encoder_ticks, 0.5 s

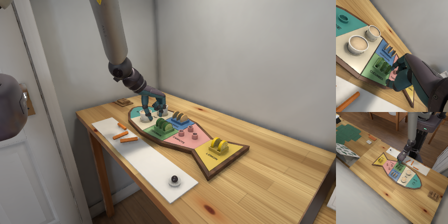R joints 4 54 19 112 47 -33 -53, 543 59 103, 1 -18 -98, 100 2 0, 18, tips 15 24 124, 15 70 125, 6 43 74, -10 40 66, -21 39 60. Torso joints 873. Base. Camera 165 -492 413, 57 71 -40, 77 -64 -2
2098,2660,2264,3319,2584,1671,1442,18,15,24,124,15,70,125,6,43,74,-10,40,66,-21,39,60,873,0,0,2048

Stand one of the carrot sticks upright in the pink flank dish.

1720,2757,2260,3162,3045,1324,1146,18,14,24,124,15,70,125,6,43,74,-10,40,66,-21,39,60,872,0,0,2048
